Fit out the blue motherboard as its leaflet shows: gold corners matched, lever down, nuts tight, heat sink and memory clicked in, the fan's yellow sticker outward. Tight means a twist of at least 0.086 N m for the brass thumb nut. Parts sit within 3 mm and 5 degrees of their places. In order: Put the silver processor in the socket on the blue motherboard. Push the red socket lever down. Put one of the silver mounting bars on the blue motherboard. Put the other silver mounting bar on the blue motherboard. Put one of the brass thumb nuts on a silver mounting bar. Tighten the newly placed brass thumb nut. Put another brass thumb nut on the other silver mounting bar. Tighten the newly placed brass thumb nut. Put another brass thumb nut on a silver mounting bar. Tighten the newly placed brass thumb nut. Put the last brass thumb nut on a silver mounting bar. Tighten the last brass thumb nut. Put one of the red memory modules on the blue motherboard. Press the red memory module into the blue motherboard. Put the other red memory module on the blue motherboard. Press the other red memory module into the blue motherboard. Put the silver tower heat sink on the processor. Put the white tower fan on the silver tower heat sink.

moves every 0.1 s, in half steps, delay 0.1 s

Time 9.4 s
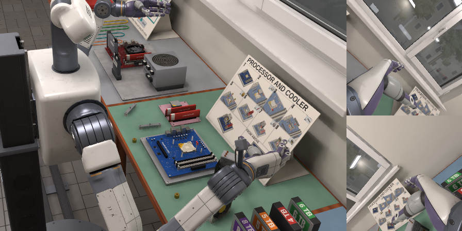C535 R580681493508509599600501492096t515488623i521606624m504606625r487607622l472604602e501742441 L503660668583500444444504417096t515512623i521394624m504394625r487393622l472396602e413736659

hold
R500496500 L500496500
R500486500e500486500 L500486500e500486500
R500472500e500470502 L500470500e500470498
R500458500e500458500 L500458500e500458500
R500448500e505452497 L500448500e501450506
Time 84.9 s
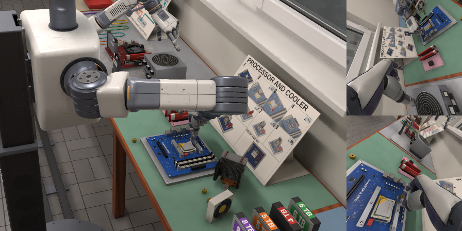C535 R542738575500600501481499598002t514534625i516559625m506544564r490542557l478541552e550639488 L515690659525594524431500573065t515507624i515399625m506456574r490460566l479461560e425693667

R500500502500516500500
R498500500500516502500e495470521
R500500500500516502500e501506494
R500500500500516500500e505530477
R500500500500518500500
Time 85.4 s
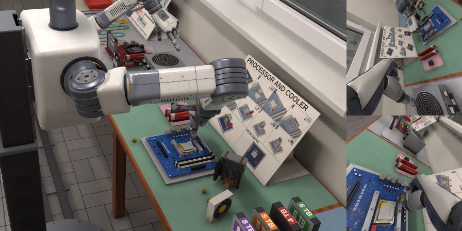C535 R542738575500600500495500600002t514535625i516559625m506544564r490542557l478541552e549635490 L515690659525594524431500573065t515507624i515399625m506456574r490460566l479461560e425693667

R501500502500518500500t504508498e505540470
R501500502500518500500
R500500502500518500500
R500500502500518500500
R500500502498540500500
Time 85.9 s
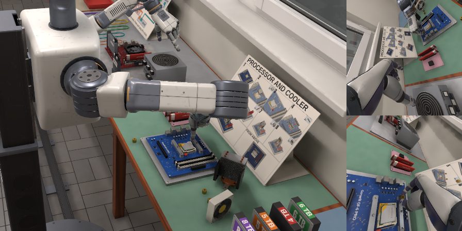C535 R542738575500600500511500599002t514534625i516559625m506544564r490542557l478541552e550645483 L515690659525594524431500573065t515507624i515399625m506456574r490460566l479461560e425693666

R500502502498572500500e496586472
R500500500500596500500
R502500500502602499500e496570528
R501500502500604498500
R500500502500604500500
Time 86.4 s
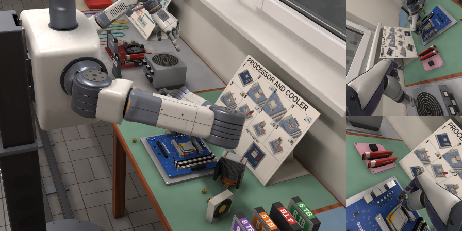C535 R542738575500600501579500562003t515534625i516558625m506544564r490542557l478541552e549664484 L515690659525594524431500573065t515507624i515399625m506456574r490460566l479461560e425693667

R500500502498604500500e491548584
R501500502498604500500
R500500502498604500500e481538590
R500500502498604501500e480524586
R500500502498592501500e484504578
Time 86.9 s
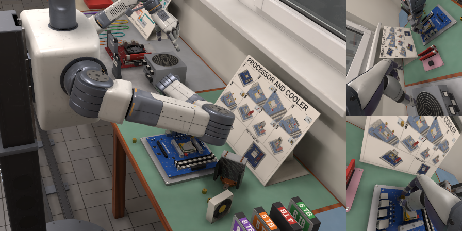C535 R542738575500600502596501473003t514534625i516559625m506544564r490542557l478541552e545675505 L515690659525594524431500573065t515507624i515399625m506456574r490460566l479461560e425693667

R500500502498574501500e489488563
R500500500496548499500t505509497i501495498
R500500500498522500500
hold
R502500500
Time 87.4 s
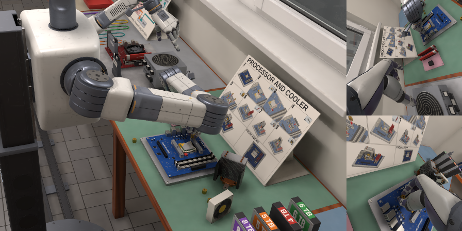C535 R542738576501600501580500440002t515535624i516560625m506544564r490542557l478541552e543674513 L515690659525594524431500573065t515507624i515399625m506456574r490460566l479461560e425693667

R502500500498500501500t503507498e501490504
Rt501504499i500497499
Rt500499500i500501500
Rt500498500i500503500
Rt501496500i500505500
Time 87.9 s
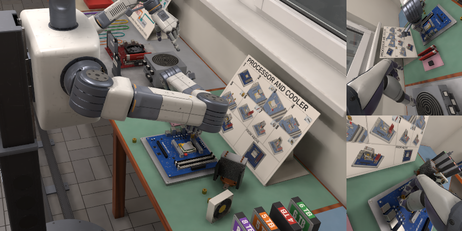C535 R542738576501600501580500440005t514533625i516562625m506544564r490542557l478541552e543673514 L515690659525594524431500573065t515507624i515399625m506456574r490460566l479461560e425693667

Rt501494500i500505500m500500502r500500502l500500502
Ri499503500m500499505r500498503l500498503
Rt500497500m500500504r500497504l501498503
Rm500498504r500498504l500499502
R500500500500484500500m500499504r500499503l500500502
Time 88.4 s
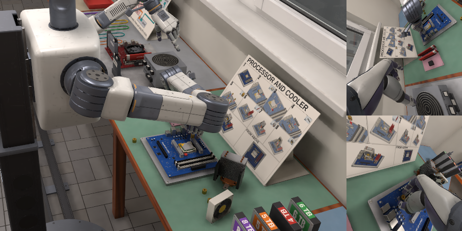C535 R542738576500600500580500441012t515528624i515566625m506542569r490540562l478539556e543673514 L515690659525594524431500573065t515507624i515399625m506456574r490460566l479461560e425693667

R500500500500460500500l500500502
R500500500500430500500r500500502
R500500500500404500500m500501502r500500502l501500502e523456444
R500500498500390500500
R500498498500386500500r500501502l500500502e522442415
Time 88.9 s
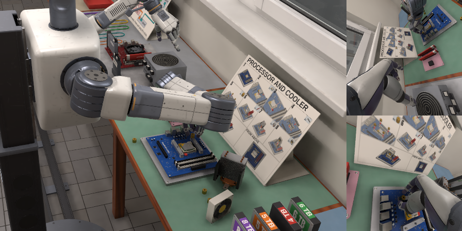C535 R542738576500600500600500503012t515528625i515566625m507543573r490540565l479539558e548665502 L515690659525594524432500573065t515507624i515399625m506456574r490460566l479461560e425693667

R500498498502388500500m500501502l500500501
R500498500502386500500e508448414
R498500500502386500500
R498500500500386500500e500432455 Le500500500
R500500500501412502500
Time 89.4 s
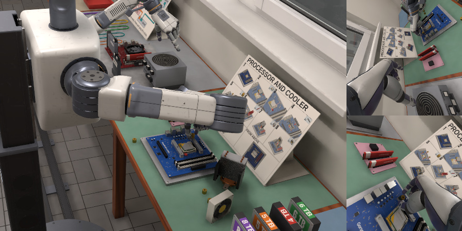C535 R541738575501600499549500587012t515528625i515566625m507544574r490540566l479539559e550650484 L515690659525594524431500573065t515507624i515399625m506456574r490460566l479461560e425693667

R504496501502446500500
R502498500502472500500
R502500500501478502500
R502500500500480502500
R500500500500480500500
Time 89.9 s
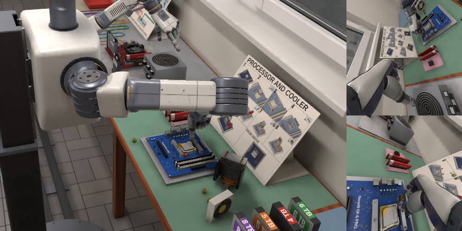C535 R542738576500600500515500599012t515528625i515566625m507544574r490540566l479539559e550640486 L515690659525594524431500573065t515507624i515399625m506456574r490460566l479461560e425693667

R500500500500480500500
R500500500500480500500
R500500500500480500500e493464537
R496502499500478502500e490462541
R498500500500478500500e487460546
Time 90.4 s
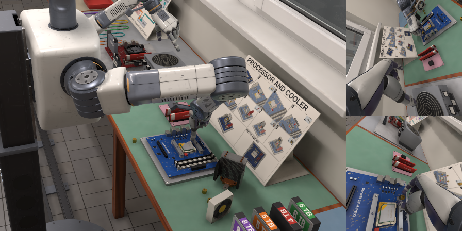C535 R541738575499600500496500600012t515528625i515566625m507544574r490540566l479539559e548631495 L515690659525594524431500573065t515507624i515399625m506456574r490460566l479461560e425693667

R502502511501482496500e503514495
R504500507500482498500e518588422
R502500492500480502500e516606405
R505498489500478502500e505574444
R500498498500478500500t500501500e501548471
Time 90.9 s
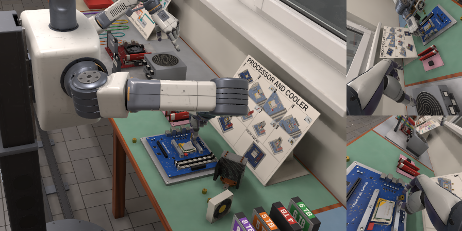C535 R542738575500600500481500598013t515527625i515566625m507544574r490540566l479539559e550645484 L515690659525594524432500573065t515507624i515399625m506456574r490460566l479461560e425693667

R497500503500478500500
R498500501500480500500e498542483
R502500499500480500500
R502502499500480500500
R500500500500480500500e497534495
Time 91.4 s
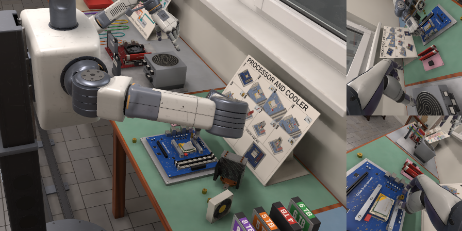C535 R542738575500600500461500592012t515528625i515566625m507544574r490540566l479539559e550655481 L515690659525594524431500573065t515507624i515399625m506456574r490460566l479461560e425693666

R500498502500480500500
R500502500500460500500e494554507
R500502500500424500500e492568533
R500502500500398500500
R500500502500388500500
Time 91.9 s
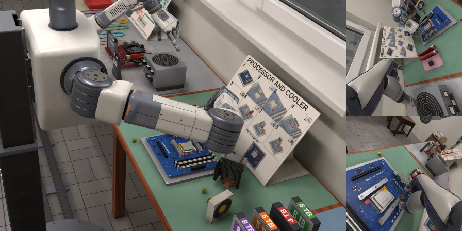C535 R542738575500600500421500561012t515528625i515566625m507544574r490540566l479539559e548668487 L515690659525594524431500573065t515507624i515399625m506456574r490460566l479461560e425693667

R499500504500386500500e494504605
R500500502500384500500
R500498500499384498500e484488611
R500498500499384498500e480476602
R502498500499396498500
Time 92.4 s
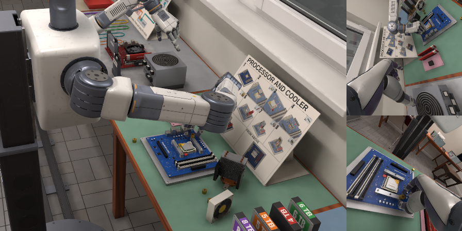C535 R542738575499600501407500463012t515528625i515566625m507544574r490540566l479539559e545667513 L515690659525594524431500573065t515507624i515399625m506456574r490460566l479461560e425693667

R502500500499416498500e483478562
R502502500499438498500
R502502499499456498500
R500500498499472498500
R500500500499486498500
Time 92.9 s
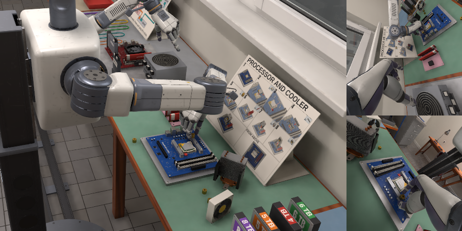C535 R542738575500600500438500421012t515528625i515566625m507544574r490540566l479539559e542664523 L515690659525594524431500573065t515507624i515399625m506456574r490460566l479461560e425693667

hold
hold
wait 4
Rt500506500i500496500
hold
Rt500506500i501496500
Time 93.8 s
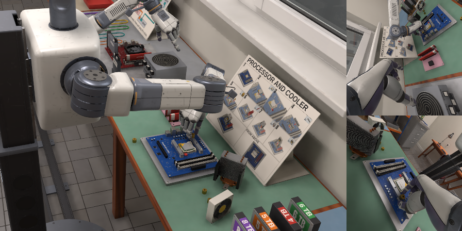C535 R542738575500600500440500420008t515530625i515564625m507544574r490540566l479539559e542664524 L515690659525594524431500573065t515507624i515399625m506456574r490460566l479461560e425693667

Rt500505500i501495500
Rt500505500
Rt500501499i500499500
Rt500505498i500496498m500500499r500500499l500500499
Rt501508497i501493497m500500497r500500497l500500497
R500500500500512500500l501500497
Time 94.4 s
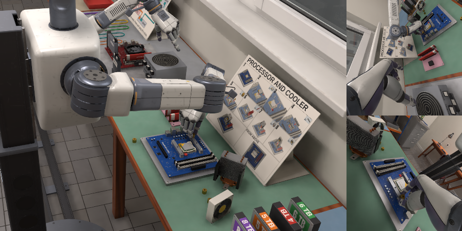C535 R542738575500600500440500420002t515535624i516560625m507544574r490540566l479539559e542664524 L515690659525594524431500573065t515507624i515399625m506456574r490460566l479461560e425693667

R500500500500532500500m500500497r500500497
R500500500500558500500i501494499m500500497r500500497l501501498e511508472
R500500500500580500500m500500497l500500498
R500498500502594500500m500500497r500500497l500500498e521508435
R500500500502598500500m500500497r500500497l500500498
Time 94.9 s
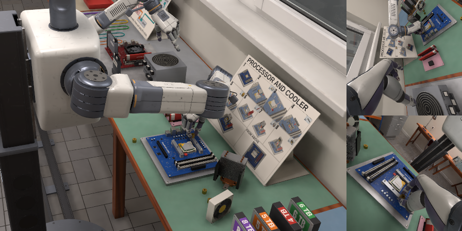C535 R542738576501600500410500456002t515535624i516560625m507544569r490540561l479540555e545666514 L515690659525594524431500573065t515507624i515399625m506456574r490460566l479461560e425693667

R500500500502598500500
R500500500500600502500m500500497r499501498l500501499e514506407
R500498500500600502500
R500500500500598500500e507492409
R500500500502598499500r500501499l500501499
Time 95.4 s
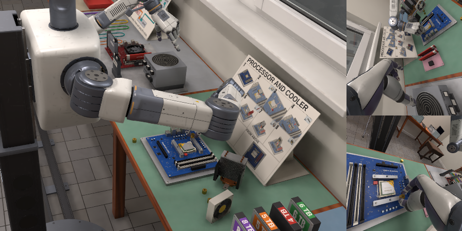C535 R542738575500600499410500543002t515535624i516560625m507544565r490541558l478541553e548667491 L515690659525594524431500573065t515507624i515399625m506456574r490460566l479461560e425693667

R500498500502600499500e502472422
R500498500502588500500
R500498502501568502500e504450474
R499500504502554500500e507430504
R501500502500550500500e507410524 Le500498502
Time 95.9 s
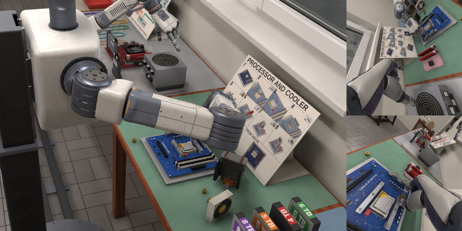C535 R542738575500600500464500593002t515535624i516560625m507544565r490542557l478542552e549656480 L515690659525594524431500573065t515507624i515399625m506456574r490460566l479461560e425693667

R502498500500548500500
R500498500500542500500
R498500500500538500500
R500500502500538500500
R500500502500538500500
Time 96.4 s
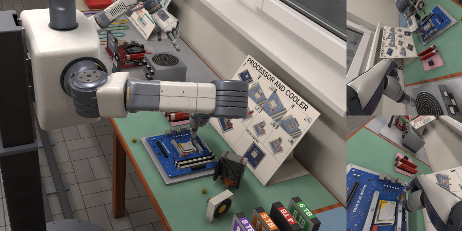C535 R542738575500600500502500600002t514535624i516559625m507544565r490542557l478542552e550646482 L515690660525594524431500573065t515507624i515399625m506456574r490460566l479461560e425693667

R500500500500544500500
R500500500500564500500e494566480
R502500500500588500500
R501500502500600500500e495572523
R501500502500600500500t503507498r500501500e496558552
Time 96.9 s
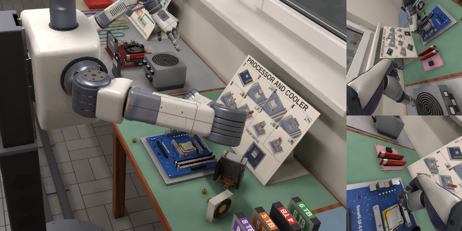C535 R542738575499600500556501583002t514535624i516560625m507544565r490542557l478542552e549664480 L515690659525594524431500573065t515507624i515399625m506456574r490460566l479461560e425693667

R501500502499600498500
R501500502499602498500e491548580
R502500500498602500500
R502500500498602500500e480546584
R500500500498600501500e478534583
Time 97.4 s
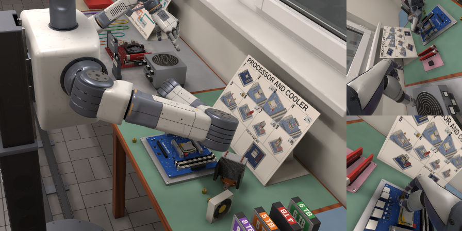C535 R542738575500600501600500508003t515534624i516559625m507544565r490543557l478542552e546676498 L515690659525594524431500573065t515507624i515399625m506456574r490460566l479461560e425693667

R500500502498596501500e485504583
R500500502496580501500e491480572
R500498500496560499500t503509498i500496498e495474554
R500498500498532500500
hold
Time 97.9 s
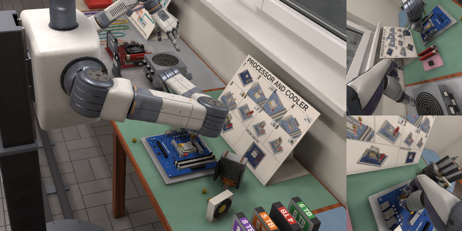C535 R542738576501600501581500442002t514535624i516560625m507544565r490543557l478542552e543674513 L515690659525594524431500573065t515507624i515399625m506456574r490460566l479461560e425693667

hold
Rt503505499i501496499
Rt501502500i500499500
Rt500499500i500502500
Rt500497500i499504500
Rt500496500i499505500
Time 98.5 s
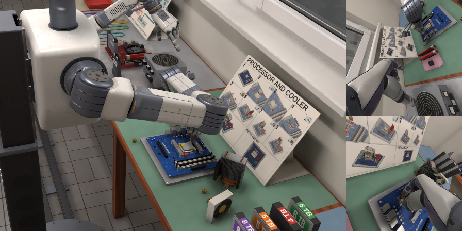C535 R542738576501600501580500440004t514533625i516561625m507544565r490543557l478542552e543674513 L515690659525594524431500573065t515507624i515399625m506456574r490460566l479461560e425693667

Ri500503500
Rt500496500m500500502r500500502l500500502
Rm500498504r500500503l500498504
Rt501498499i500501500m500500507r500498506l500499503
Rl501498504
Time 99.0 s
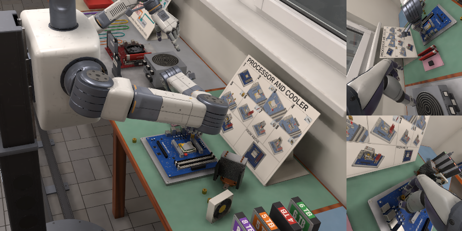C535 R542738576500600500580500440011t514528625i516565625m507543568r490542560l478540555e543674513 L515690659525594524431500573065t515507624i515399625m506456574r490460566l479461560e425693667

R500502500500496500500t501500500m499501504r500500502
R500500500500474500500r500500502l501499503
R500500500500446500500m500500502r500500502e517468473
R500500498500418500500m500500502l500500502
R500500498500396500500r500499501e526446434
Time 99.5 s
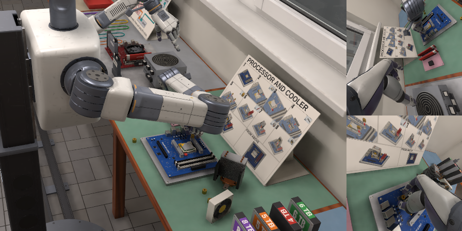C535 R542738576500600500596500472012t515528625i516566625m506543574r490541565l479539559e546669508 L515690659525594524431500573065t515507624i515399625m506456574r490460566l479461560e425693667

R500498500500388500500
R500498500500388500500e518448414
R498500500502386500500
R500500500501386502500e506450415
R500498498501386502500e502436439
